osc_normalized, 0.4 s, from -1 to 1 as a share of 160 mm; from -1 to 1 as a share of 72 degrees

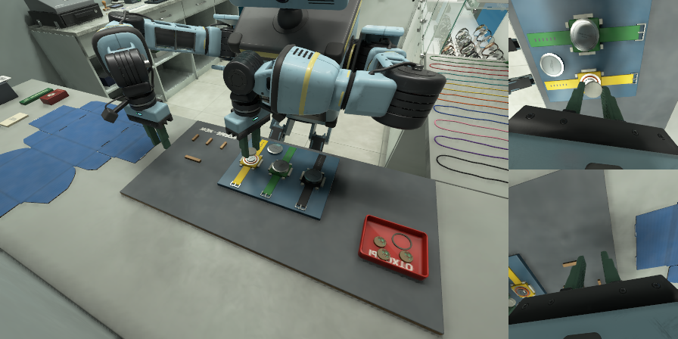R 532 -226 88, 0 1 -100, 0 -100 -1, 29. L 451 18 79, 0 0 -100, 96 -29 0, 31. Base. Camera 869 262 493, -61 -35 -71, -45 89 -5

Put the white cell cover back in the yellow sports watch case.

[0.000, 0.000, 0.000, 0.000, 0.000, 0.000, 0.47, -0.036, -0.022, 0.003, 0.001, 0.004, -0.016, 0.49, 0.000, 0.000, 0.000]
